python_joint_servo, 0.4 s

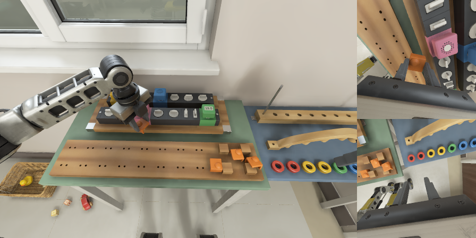R joints 88 109 -92 138 -98 78 -151, 268 -391 206, 17 0 -99, 0 -100 1, 40. L joints 51 36 -59 105 62 -97 113, 428 138 120, 3 -8 -100, 82 -56 7, 38. Torso joints 454. Base. Head 2 52. Camera 116 2 540, 62 2 -78, 3 -100 0
right.servo_j([1.534, 1.909, -1.611, 2.405, -1.706, 1.362, -2.638])
right.gripper.move(0.040)
left.servo_j([0.890, 0.629, -1.032, 1.828, 1.084, -1.692, 1.970])
left.gripper.move(0.038)
torso.move(0.454)
base.move(0.000, 0.000, 0.000)
head.move(0.027, 0.900)

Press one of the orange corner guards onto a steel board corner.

right.servo_j([1.534, 1.908, -1.611, 2.405, -1.707, 1.362, -2.637])
left.servo_j([0.844, 0.823, -0.920, 1.785, 1.138, -1.682, 1.998])
left.gripper.move(0.028)
